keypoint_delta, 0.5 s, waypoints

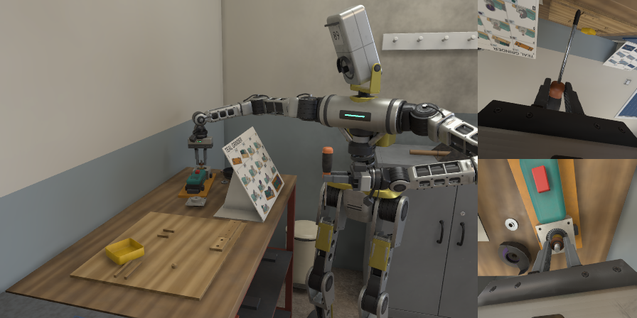R -183 496 1721, 0 100 0, -100 0 7, 25. L 266 368 1105, -99 0 16, -16 0 -99, 26. Base. Camera 584, 0 27 96, 100 1 0

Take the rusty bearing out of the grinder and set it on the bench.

R516460557475500501524499497 L500500500504499526496500475 B500500500
